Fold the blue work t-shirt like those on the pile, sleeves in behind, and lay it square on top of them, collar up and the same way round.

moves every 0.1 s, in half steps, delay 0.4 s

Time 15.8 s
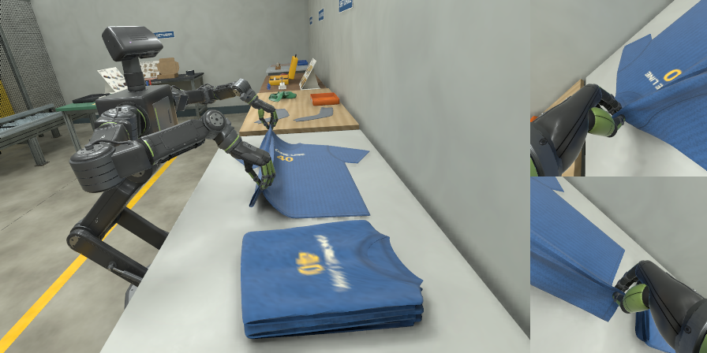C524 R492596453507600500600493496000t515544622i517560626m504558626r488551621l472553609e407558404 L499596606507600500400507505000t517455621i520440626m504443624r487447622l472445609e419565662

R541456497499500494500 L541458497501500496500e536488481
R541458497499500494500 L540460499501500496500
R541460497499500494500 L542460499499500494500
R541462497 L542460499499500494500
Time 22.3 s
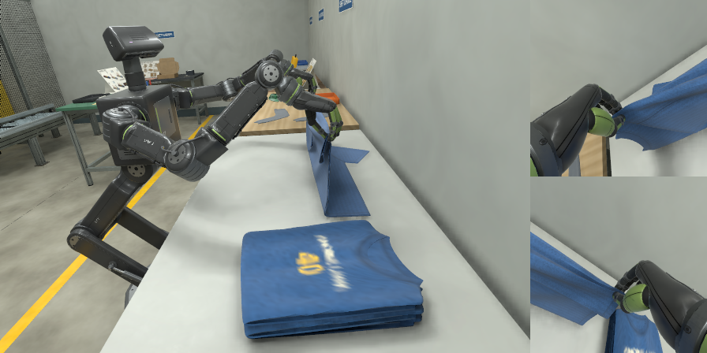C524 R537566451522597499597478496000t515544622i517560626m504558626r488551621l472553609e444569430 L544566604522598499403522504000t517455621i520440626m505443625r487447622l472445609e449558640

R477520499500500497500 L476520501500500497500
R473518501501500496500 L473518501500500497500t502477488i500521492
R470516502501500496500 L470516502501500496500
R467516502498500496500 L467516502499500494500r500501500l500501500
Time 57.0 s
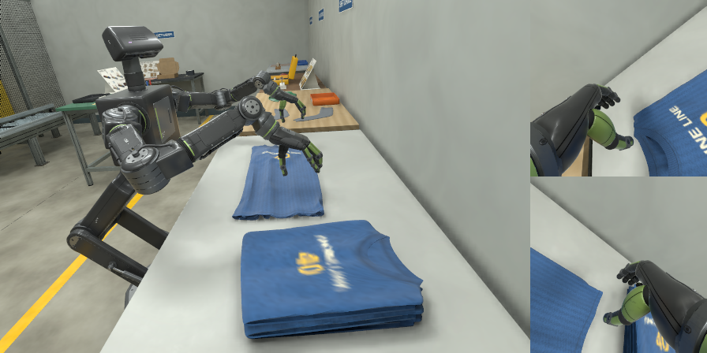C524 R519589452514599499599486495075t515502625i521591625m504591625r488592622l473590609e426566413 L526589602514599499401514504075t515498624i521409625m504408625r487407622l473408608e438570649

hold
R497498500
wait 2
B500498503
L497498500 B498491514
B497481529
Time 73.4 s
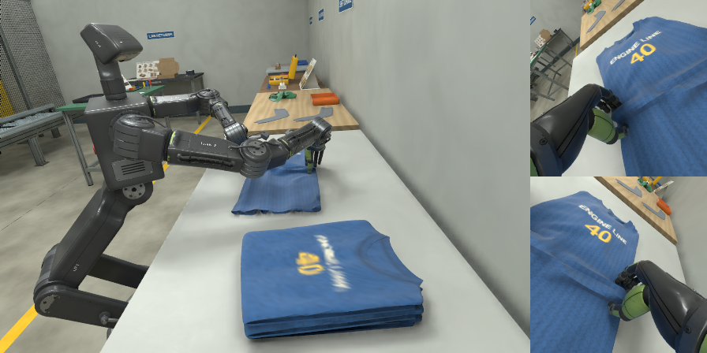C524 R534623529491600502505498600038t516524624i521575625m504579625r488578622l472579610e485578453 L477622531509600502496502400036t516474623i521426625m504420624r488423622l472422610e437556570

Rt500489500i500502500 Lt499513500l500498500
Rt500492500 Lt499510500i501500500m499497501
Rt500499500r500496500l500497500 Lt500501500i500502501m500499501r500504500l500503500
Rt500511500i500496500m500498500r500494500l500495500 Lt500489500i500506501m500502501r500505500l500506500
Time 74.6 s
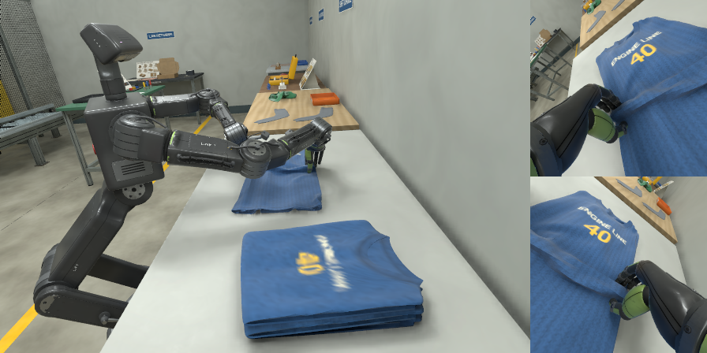C524 R534623529491600503505498600024t516535621i521572625m504577624r488579622l472581609e485578453 L477622531508600502496502400020t517461619i521429624m504424624r488420622l472419609e437556570

Rm500499500 Lt499506502i500499501r500502500
Rt500494501i500502500m500501500r500501500l500501500 Lt499507502i500497501m500499501r500498500l500498500
Rt500489501i500506500m500504500r500507500l500507500 Lt499513502i500493501m500495501r500492500l500492500
Rt499486501i500508500m500506500r500510500l500511500 Lt499516502i500490501m500493501r500490500l500489500
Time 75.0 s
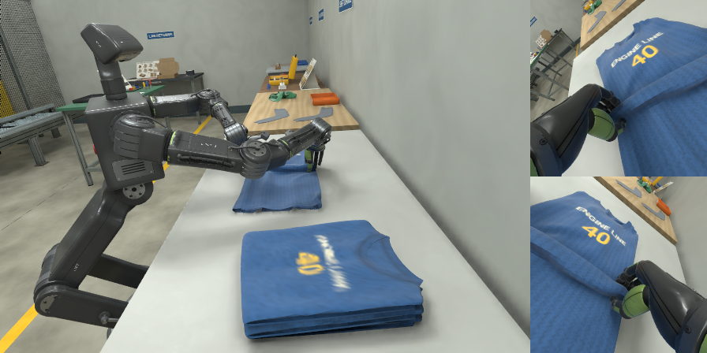C524 R534623529491600503505497600023t516532622i521569625m504571625r488568622l472570609e485579452 L477622532508600502496502400019t516465622i521433624m504430624r488433622l472431609e437556569

Rt499487501i500508500m500506500r500509500 Lt499515501i500491500m500493501r500491500
Rt499489501i500506500 Lt500513501i500493500m500494501l500496500
Rt499491501 Lt500511500
Lt500510501i500497500
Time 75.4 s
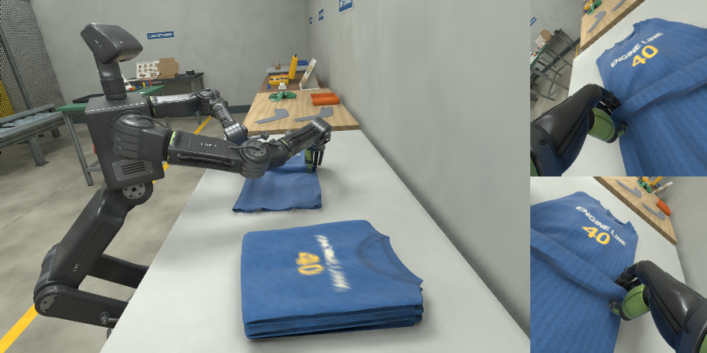C524 R534623529491600503505497600036t516524623i521574625m504575625r488574622l472576609e485578453 L477622531509600502496502400033t515474624i521427626m504426625r488426622l473424609e437556569

Rt500500501i500497501m500497501r500497500l501498500 Lt500503500r500504500l500504500
Rt501510499i500496500m500498500r500495500l501496500 Lt500491500i500504500m500501500r500506500l500505500
Rt501521496i500491499m500496499 Lt501481497i500510499m500504499
Rt502529493i500487497m500494498r500497500l500497500 Lt502472494i499515498m500507499
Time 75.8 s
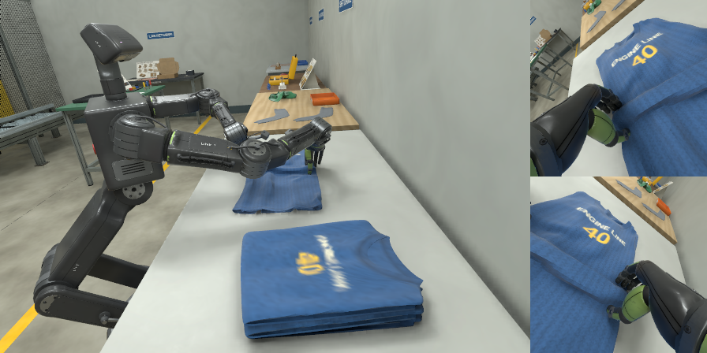C524 R534622529491600503505498600049t515515624i521579625m504578625r488578622l472580609e485578453 L477622531509600501496502400048t515485624i521421626m504422625r487421622l473420609e437556570

Ri500488498m500493499r500497500l500496500 Lt502471491i499515496m500509498r500502500l500502500
Rt501511498m500494500r500495500l500495500 Lt501483495i500511498m500507500r500504500l500505500
Rt500500501i500496500r500494500l500494500 Lt500497500i500505499r500506500l500506500
Rt499495503r500494500l500494500 Lt499505503i500502500r500506500l500506500
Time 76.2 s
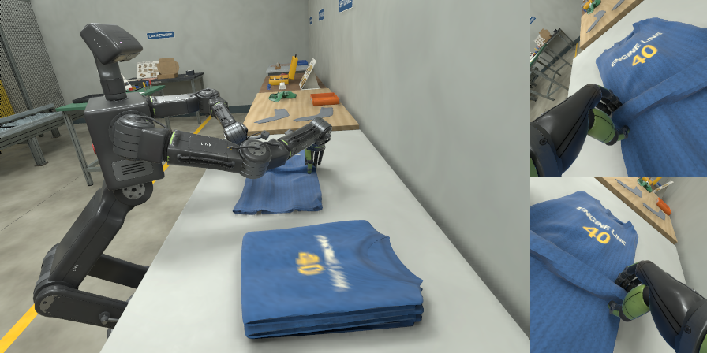C524 R534623529491600503505498600023t516534621i521570624m504573624r488573622l473576609e485578453 L477622531508600501496502400025t516468622i521429625m504426624r487427622l473425609e437556570

Rt499494503i500499501m500499501r500495500 Lt499507503i500501501m500501501r500505500l500505500
Rt499495502r500498500 Lt499507503l500502500
Rt499492502i500501501m500501501r500501500l500501500 Lt500509503i500499501m500499501r500499500l500499500
Rt499489502i500503501m500502501r500504500l500504500 Lt499512503i500496501m500498501r500496500l500496500
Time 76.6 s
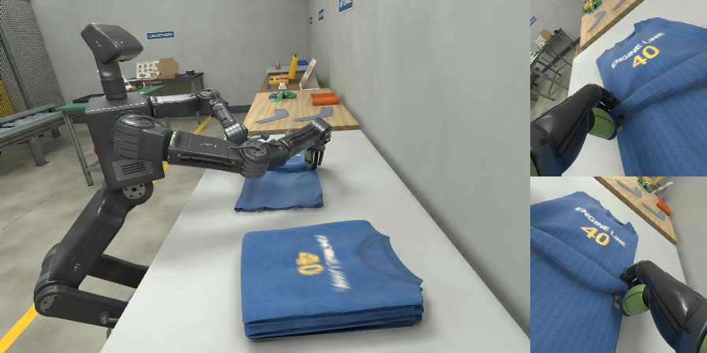C524 R534623529491600503505497600011t517540621i521565624m504568624r488567622l473569609e485579452 L477622531508600502496502400009t516458620i521435624m504433624r488433622l472431609e437556569

Rt499489502i500504501r500505500l500505500 Lt499512502i500495501r500495500l500495500
Rt499490501i500504500l500503500 Lt499511502
Rt499491501i500503500m500501500 Lt499510501i500496500m500498501
Rt499492501i500503500 Lt499509501
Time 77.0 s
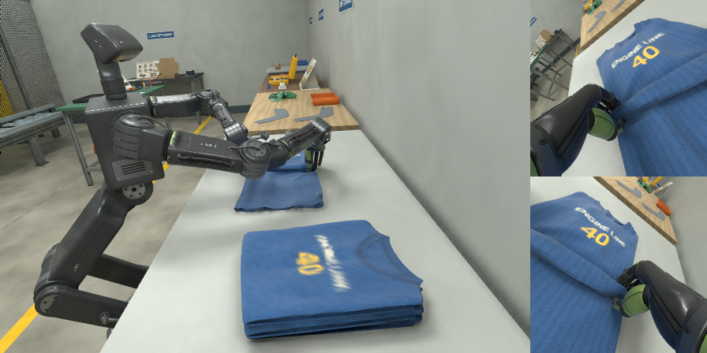C524 R534623529491600503505497600019t516533623i521566625m504568625r488566622l473569609e485578452 L477622531509600502496502400018t516466623i521435625m504433624r487434622l472432609e437556569

Rm499501500 Lt499509501m499498501
Rt500502500i500498500m500499500r500494500l500494500 Lt500498500i500501500m500499500r500505500l500505500
Rt501514497i500492499m500496499 Lt501485497i500507499m500502500
Rt502524493i499487497m500493498l500496500 Lt502474492i500513497m500506498
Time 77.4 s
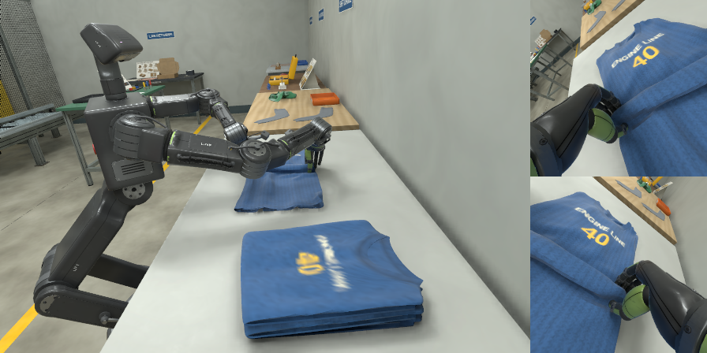C524 R534623529491600503505497600029t515525624i521569625m504569625r488570622l473571609e485578453 L477622531509600502496502400028t515474624i521431625m504432625r487430622l472428609e437556570

Rt502525492i499487496m500493498r500498499l500498500 Lt503473490i500514496m500507498
Rt502520492i500488496m500493498r500497500l500497500 Lt503480491i499513496m500507498r500502500l500503500
Rt502514495r500497500 Lt502485494r500503500
Rt501511495i500490497r500497500l500497500 Lt502487495i499511497m500505500l500503500
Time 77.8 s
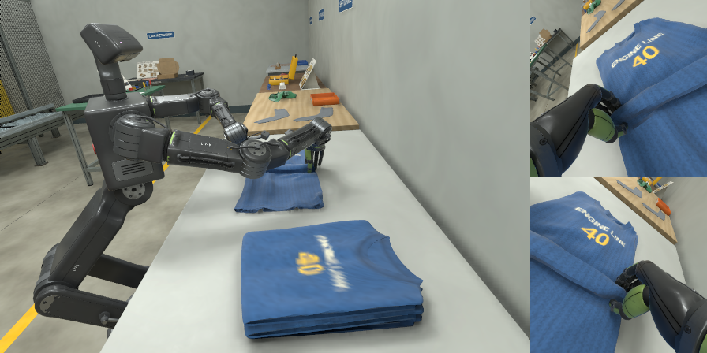C524 R534623529491600503505498600012t516537621i521563624m504565624r488564622l472566609e485578453 L477622531508600502496502400012t516462621i521437624m504434624r487435622l472433609e437556570

Rt502517492i499486496m500493498r500497500l500497500 Lt502483492i500513496m500506499r500503500l500503500
Rt502519491i499485495m501492498 Lt503482492i500514496m500507499
Rr500498500 Lt503481491i500515495m500507498r500503500l501502500
Rt502521491i499484495m500492498r500498500l500498500 Lm501508498l501502500
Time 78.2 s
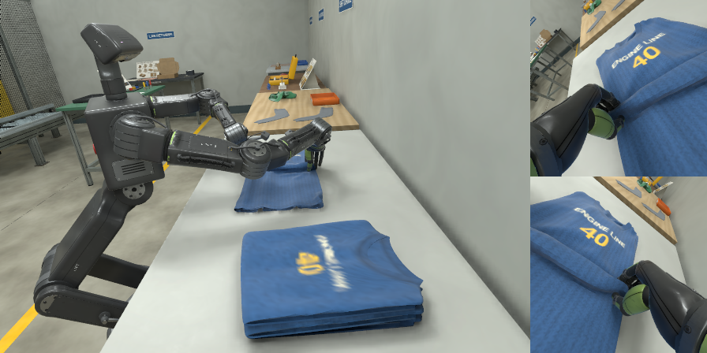C524 R534623529491600503505497600005t517542620i521562624m504562624r488561622l472563609e485579452 L477622531509600502496502400004t516457620i520438624m504437623r488438622l472436609e437556569

Rt502521490r500498500 Lt503480491i499516495r500502500l500502500
Rt502522490i499483494m500491497r500498500l500498500
Rt502523489i500482494m501491497r500497500l500498500 Lt502479490m500508497r500501500l500501500
Rm501491497 Li499517494m500509497r500502500l500502500
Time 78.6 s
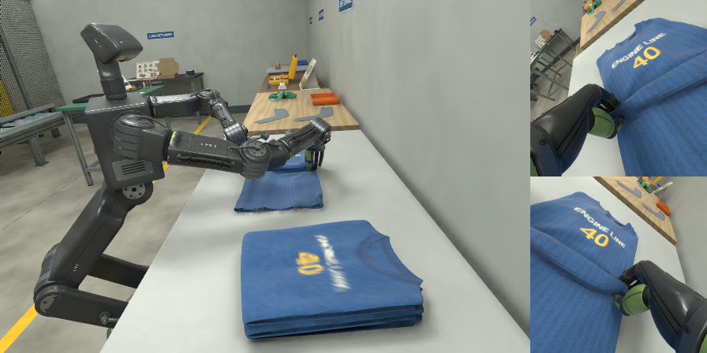C524 R534623529491600503505497600004t517542621i520561625m504561624r488558622l472560609e485579452 L477622531508600502496502400003t516457620i521438624m504439624r488441622l473439609e437556569

Ri500481493m501490496l500498500 Lt503478489
Rt502524488r500498499
Rm500490496 Li499518493m500509497
Rt502525488
Lr500501499l500501500
Ri498481493r500499500
Rm501490496l500499500
L497504500
R498498499i499480492m501489496r500498500 L497500500
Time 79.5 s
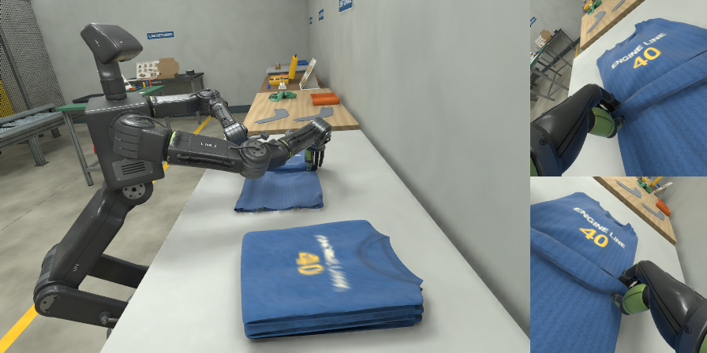C524 R534623529491600503505497600004t517542622i521561626m504559625r488555622l472556609e485578452 L477622531509600502496502400003t516457621i520439625m504440624r488444621l472443609e437556569

R498492499t502526487 L497494500
R498484499 L497486500
R497478500 L497478500t503477488
R497472500l501499500e500494503 L497472500e500474500
R497468500e504484501 L496470502e500466500
R496466502 L497470500e500472497
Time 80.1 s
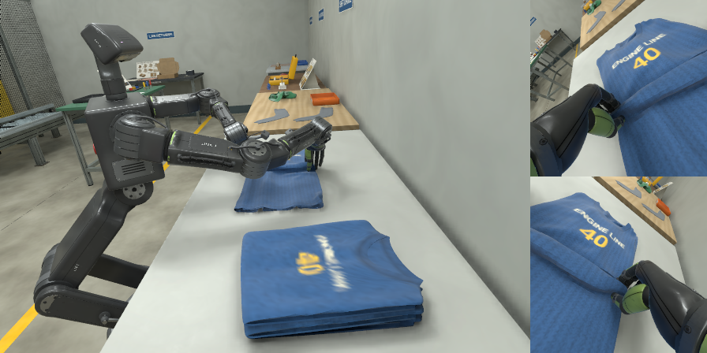C524 R534621529491600503505498600003t518541622i523561626m505559626r488553622l472555609e486578452 L477621531508600502495502400002t516457621i520439625m504440625r488445621l472443609e437556570

R497466500 L497468500e497480503
R497470500 L497468500e498476499
R497468500 L499470502e496470502
R497470500 L497474500e497470497
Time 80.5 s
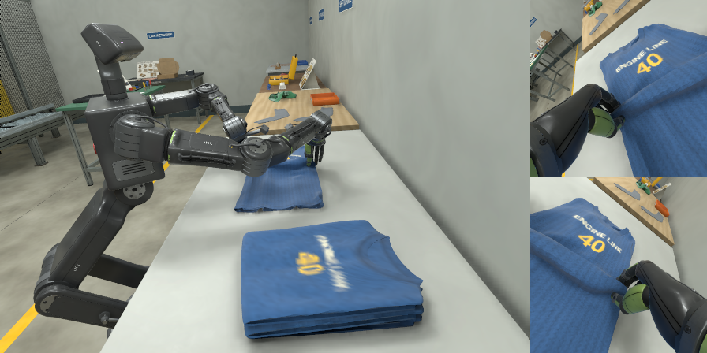C524 R534615529492600503505498600003t518541622i523561626m505559626r488553622l473554609e487575452 L477615531508600502496502400002t516457621i520439625m504440625r488445621l472443609e437550570

R497474500 L497474500e497474497
R497480500 L497478500e497482500
R497482500 L497484500e497492503
Le499496502
